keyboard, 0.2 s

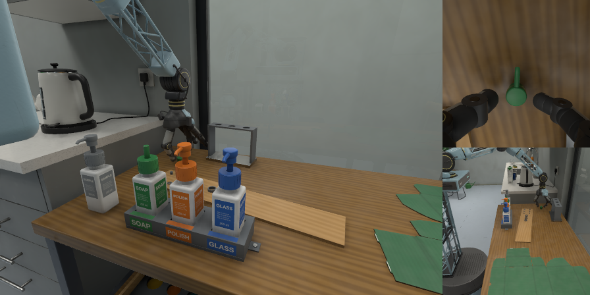R -161 298 810, 0 100 0, 58 0 81, 42, tips 0 -34 176, 30 125 157, 0 31 177, -30 124 157. Base. Camera 339, 0 32 95, 100 0 0

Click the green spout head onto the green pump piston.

> f8 x3 thumb 0 -3 1 index 0 2 -2 middle 0 5 2 ring 0 2 -2
